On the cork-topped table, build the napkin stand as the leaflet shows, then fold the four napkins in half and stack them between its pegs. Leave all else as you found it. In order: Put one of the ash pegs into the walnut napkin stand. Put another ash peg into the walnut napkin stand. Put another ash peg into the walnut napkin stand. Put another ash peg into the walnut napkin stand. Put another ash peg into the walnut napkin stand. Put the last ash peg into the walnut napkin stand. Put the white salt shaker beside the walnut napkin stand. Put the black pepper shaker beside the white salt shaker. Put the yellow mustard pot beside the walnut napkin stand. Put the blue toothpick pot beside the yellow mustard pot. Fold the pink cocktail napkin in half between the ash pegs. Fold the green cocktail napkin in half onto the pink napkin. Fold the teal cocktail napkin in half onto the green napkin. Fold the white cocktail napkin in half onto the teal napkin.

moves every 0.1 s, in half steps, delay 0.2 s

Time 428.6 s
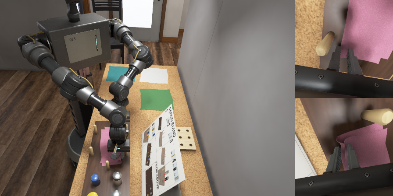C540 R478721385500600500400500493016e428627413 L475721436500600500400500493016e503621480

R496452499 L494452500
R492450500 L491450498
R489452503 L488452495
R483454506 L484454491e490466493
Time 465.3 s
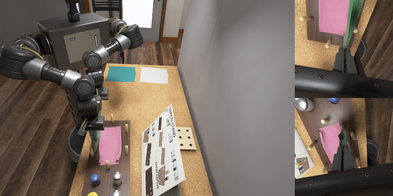C540 R449683383500600500400500493002e393588391 L445683434500600500400500493003e486593474

R500552500 L500554500
R500550500 L499550501
R500540500 L497540500
R497532500 L499532501
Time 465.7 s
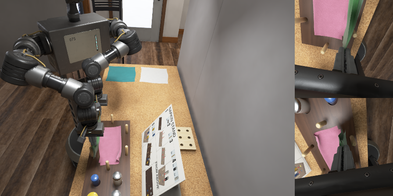C540 R448693383500600500400500493002e394594390 L444693433500600500400500493003e485600472

R499522501 L499520501
R499514501 L500512500
L500506500
hold
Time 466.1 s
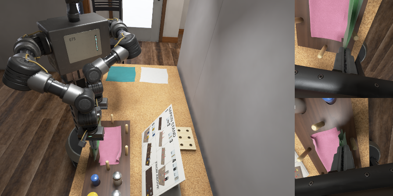C540 R448697383500600500400500493002e395597390 L444697433500600500400500493003e485603471

hold
hold
R501500501501498499500 L501502501501498501500
R501502501 L501504501
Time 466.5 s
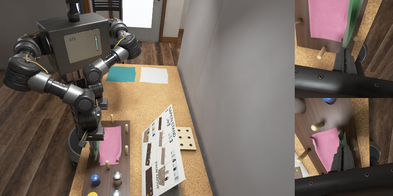C540 R448698383500600500400500493002e395598390 L444698433500600500400500493003e485604471

R503506500e500516497 L504508501
R504510498e503522497 L504510501
R507516498 L509514502
R510516501 L511516502
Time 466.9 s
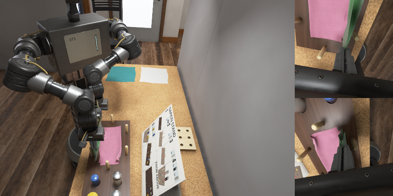C540 R449699383501600500400501492002e394600389 L445699433500600500400500492003e485605471

R516520503 L516518503
R520518502 L520518502
R520518502 L521518503
R520518502 L521520503
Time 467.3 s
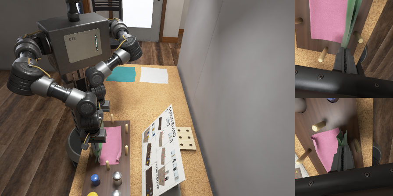C540 R451702383501600500400501492002e397603390 L447702433500600500400500492003e487607472

R520518502 L520518502
R521520503 L520518502e510504504
R520520502 L520518502
R520520502 L521520503
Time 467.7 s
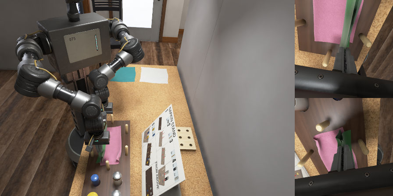C540 R455706383501600500400501492002e402606392 L451706434500600500400500492003e490609473

R520518502 L520520502
R520518502 L519520503
R520520502 L519520503
R520520502 L520518502
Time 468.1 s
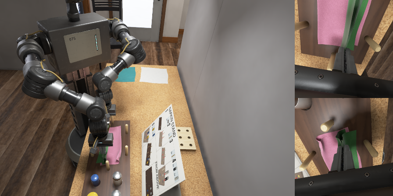C540 R459710383500600500400500492002e406610394 L455710434500600500400500492003e492611473

R520518502 L523518502
R521518503 L521520503
R521518503 L521520503
R521518503 L520518502
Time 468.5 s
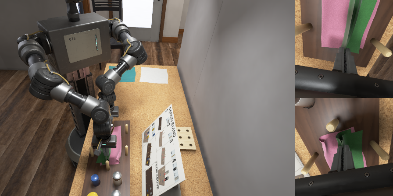C540 R463714384500600500400501492002e410613397 L459714434500600500400500492003e494614474

R520520502 L520518502
R521520500 L520518502
R521518500 L521518503
R523518502 L521518503
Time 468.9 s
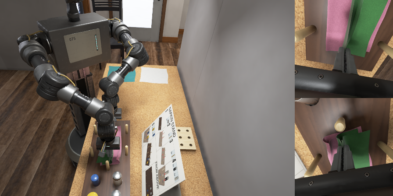C540 R467717384500600500400500492002e415617400 L463717434500600500400500492003e496616475

R521518503 L521520503
R521518503e525532523 L520518502
R518518500e524532524 L520516502
R517516502e524528524 L517516502
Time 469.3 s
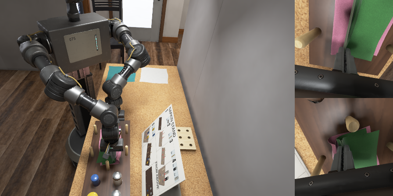C540 R471720384501600500400501492002e418620403 L467721435500600500400500492003e497618476

R516514501e519520520 L516514503
R513510501 L511510502
R507508501 L507506501
R504506501 L504502498
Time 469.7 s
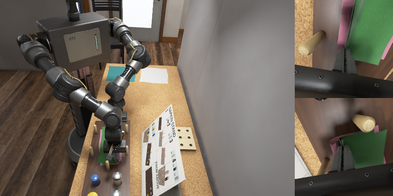C540 R474723384501600500400501492002e423626408 L470724435500600500400500492003e499621477

L503504500
hold
hold
hold
